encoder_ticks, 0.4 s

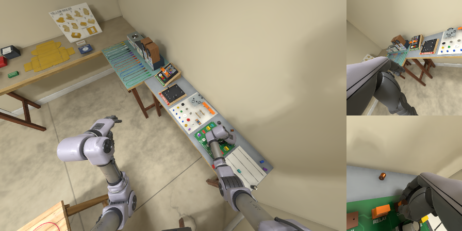R joints 10 6 60 -35 -81 111, 405 -440 42, -1 -6 -100, -23 -97 7, 8, tips 14 37 123, 22 60 125, 5 60 125, -12 43 56, -28 40 51. L joints 8 -1 139 2 -106 -9, 428 265 373, 7 6 -100, -99 15 -6, 96, tips 15 12 123, 26 -105 124, 5 -106 125, -16 -106 122, -40 -102 103. Torso joints 738. Base. Head -6 64. Camera 221 -6 930, 43 -4 -90, -10 -100 0
2157,2112,2728,1654,1127,3313,8,14,37,123,22,60,125,5,60,125,-12,43,56,-28,40,51,2137,2037,3627,2068,838,1943,96,15,12,123,26,-105,124,5,-106,125,-16,-106,122,-40,-102,103,738,0,0,2048,1983,2779

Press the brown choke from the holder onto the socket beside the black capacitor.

2159,2109,2698,1648,1149,3330,0,23,84,92,20,33,111,5,33,108,-12,43,56,-28,41,51,2137,2039,3628,2069,837,1944,96,15,12,123,26,-105,124,5,-106,125,-16,-106,122,-40,-102,103,738,0,0,2048,1983,2779
